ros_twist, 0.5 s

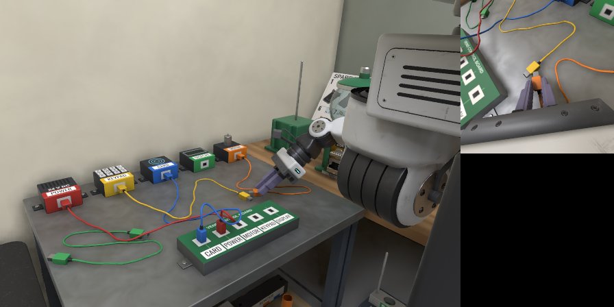R 635 -167 877, 36 61 -71, 87 -50 0, 18. Base. Camera 75 409 1286, 72 -59 -36, -62 -78 3

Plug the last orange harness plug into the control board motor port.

twist: {linear: {x: 0.127, y: -0.007, z: 0.154}, angular: {x: -0.26, y: 0.09, z: 0.70}}
gripper: {position: 0.000}
cmd_vel: {linear: {x: 0.000, y: 0.000}, angular: {z: 0.000}}
